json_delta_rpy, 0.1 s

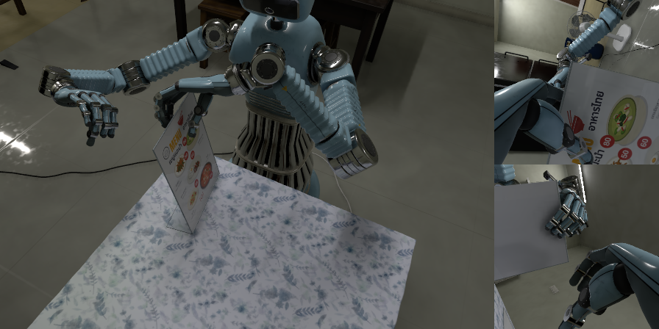R 648 -216 218, 64 54 -55, -6 75 66, 64, tips 16 49 128, 25 129 128, 6 129 127, -11 130 123, -28 133 107. L 562 -40 261, 57 3 -82, -3 100 2, 37, tips 16 -61 129, 25 -115 127, 7 -115 128, -11 -116 123, -28 -119 106. Camera 1087 358 875, -60 -27 -75, -45 89 5

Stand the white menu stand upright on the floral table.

{"right": {"grip": 0.60}, "left": {"position": {"x": -1.3, "y": 1.0, "z": 16.3}, "grip": 0.42, "index": {"index_x": 0.2, "index_y": -1.7, "index_z": 0.3}, "middle": {"middle_x": 0.0, "middle_y": -1.8, "middle_z": 0.3}, "ring": {"ring_x": 0.0, "ring_y": -1.6, "ring_z": -0.4}, "little": {"little_x": 0.1, "little_y": -2.2, "little_z": 0.3}}}
